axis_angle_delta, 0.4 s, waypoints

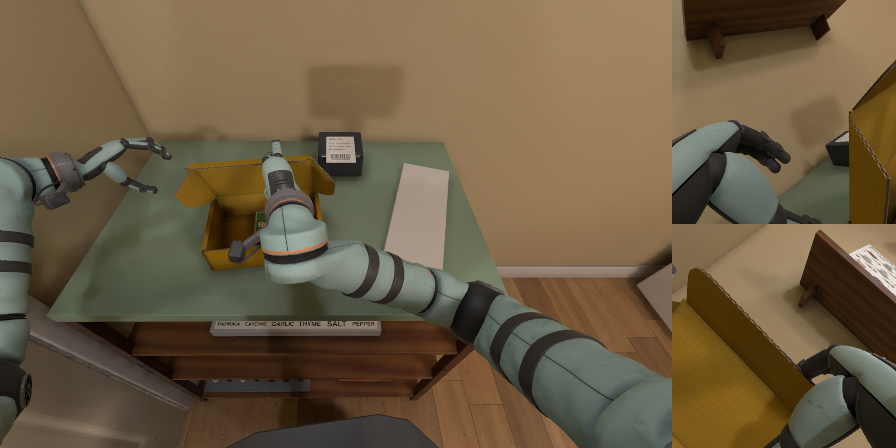R 520 40 204, 71 7 -70, 69 7 72, 81, tips 13 -11 103, 17 81 107, 3 89 105. L 600 269 176, 19 -64 -74, -75 39 -54, 56, tips 13 -5 105, 18 -74 106, 3 -74 105. Base. Camera 121 -9 541, 65 -9 -76, -12 -99 1

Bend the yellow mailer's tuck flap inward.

right position: -1.1 -0.1 -3.6; rotation: -0.59 0.81 -0.01 0.8; gripper: 7.4; thumb: 0.0 0.0 0.0; index: 0.1 -0.1 0.0; middle: 0.0 0.1 0.0
left position: 1.0 -1.0 0.8; rotation: -0.60 0.34 -0.72 8.4; gripper: 5.6; thumb: 0.0 0.0 0.0; index: 0.0 0.0 0.0; middle: 0.0 0.1 0.0
base: 0.0 0.0 0.0
